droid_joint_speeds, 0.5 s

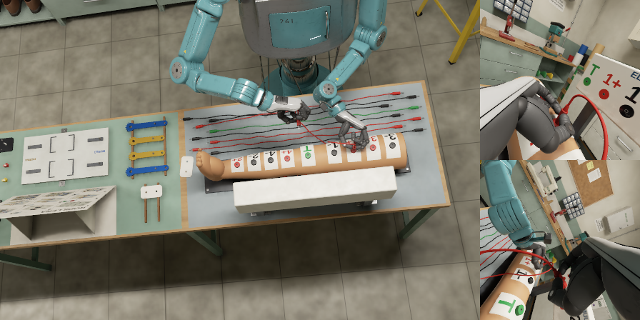R joints 41 35 -40 118 69 -58 -38, 445 -38 271, 40 30 -87, 1 94 34, 1, tips 17 34 106, 19 57 107, 7 44 66. L joints 13 5 -42 95 -61 -76 151, 523 133 151, 91 -15 -38, -17 -98 -4, 0, tips 23 -37 106, 18 -58 109, 7 -45 63. Torso joints 390. Base. Camera 1070 -81 1808, -32 -10 -94, 8 99 -13

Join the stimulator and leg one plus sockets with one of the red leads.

[0.00, 0.00, 0.00, 0.01, -0.01, 0.00, 0.01, 1.00, 0.000, 0.000, 0.000, 0.000, 0.000, 0.000, 0.000, 0.000, 0.000, 0.00, 0.01, 0.02, 0.07, 0.03, -0.01, -0.07, 1.00, 0.002, 0.047, 0.034, -0.012, -0.049, 0.039, 0.000, 0.000, 0.000, 0.000, 0.000, 0.000, 0.000]
